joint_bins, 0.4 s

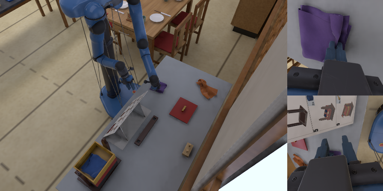R joints 13 -21 138 5 -94 69, 370 -262 203, 41 0 -91, -90 -16 -40, 32. L joints -38 34 39 -14 -86 47, 482 -35 24, -4 33 -94, 11 -94 -34, 5. Torso joints 784. Base. Camera 1008 -1055 1531, -32 48 -82, 84 55 0

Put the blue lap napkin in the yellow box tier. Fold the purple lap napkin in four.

128 128 128 128 128 128 88 134 110 166 147 131 117 56 128 128 128 128
